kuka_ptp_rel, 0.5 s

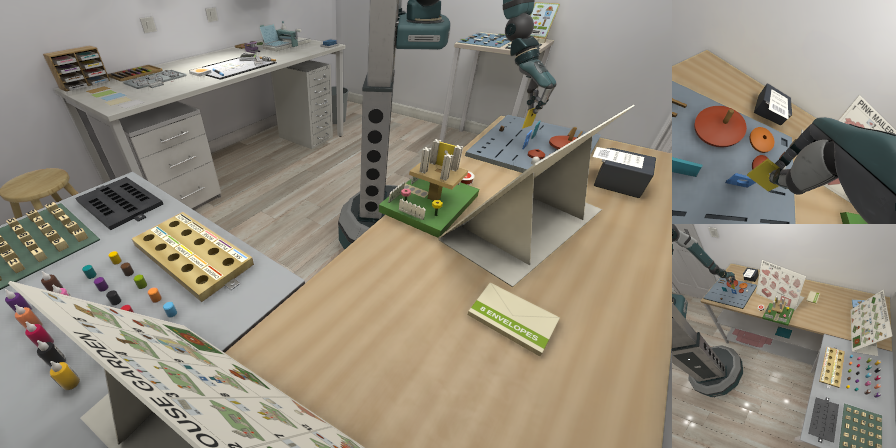R joints 51 39 119 -15 2, 400 -395 947, 2 2 -100, 61 -80 0, 0, tips 15 38 124, 16 54 126, 6 43 68. Torso joints 748. Base. Camera -17 -1560 1357, -14 77 -62, 99 16 -2

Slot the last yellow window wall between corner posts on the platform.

PTP_REL {A1 4.17, A2 9.55, A3 -5.04, A4 -4.41, A5 -0.16}
